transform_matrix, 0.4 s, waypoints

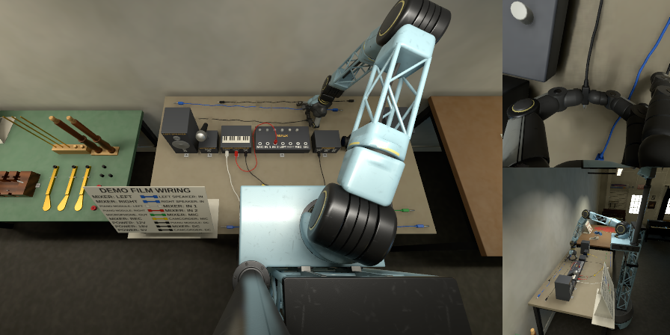R 707 -119 24, 1 17 -99, 98 21 5, 5, tips 0 -16 156, 30 108 170, 0 12 159, -30 105 172. Base. Head 0 69. Camera -3 204 1113, 36 0 -93, 0 -100 0
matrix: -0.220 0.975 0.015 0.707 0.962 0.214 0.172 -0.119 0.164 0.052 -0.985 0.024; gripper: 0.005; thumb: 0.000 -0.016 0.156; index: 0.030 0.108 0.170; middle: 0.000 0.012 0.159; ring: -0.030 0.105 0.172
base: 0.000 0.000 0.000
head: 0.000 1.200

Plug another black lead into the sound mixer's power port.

matrix: -0.133 0.987 0.084 0.712 0.978 0.117 0.175 -0.200 0.163 0.105 -0.981 0.041; gripper: 0.000; thumb: 0.000 -0.011 0.153; index: 0.030 0.100 0.175; middle: 0.000 -0.001 0.152; ring: -0.030 0.106 0.172
head: 0.000 1.198
